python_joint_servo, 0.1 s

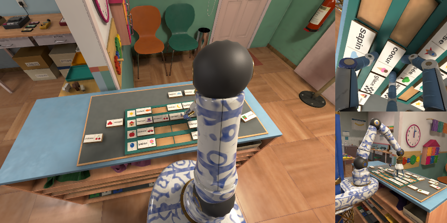R joints -14 19 -31 125 15 41 -27, 407 -85 38, -1 0 -100, 100 0 -1, 51, tips 0 -39 147, 24 19 145, -25 19 145. Torso joints 496. Base. Camera 14 138 663, 61 -11 -79, -18 -98 0
arm.servo_j([-0.243, 0.327, -0.546, 2.181, 0.259, 0.710, -0.478])
arm.gripper.move(0.051)
arm.move_thumb(0.000, -0.039, 0.147)
arm.move_index(0.024, 0.019, 0.145)
arm.move_middle(-0.025, 0.019, 0.145)
torso.move(0.496)
base.move(0.000, 0.000, 0.000)

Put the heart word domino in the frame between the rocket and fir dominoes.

arm.servo_j([-0.265, 0.281, -0.566, 2.163, 0.216, 0.766, -0.441])
arm.gripper.move(0.063)
arm.move_thumb(0.000, -0.042, 0.147)
arm.move_index(0.032, 0.021, 0.146)
arm.move_middle(-0.033, 0.021, 0.146)
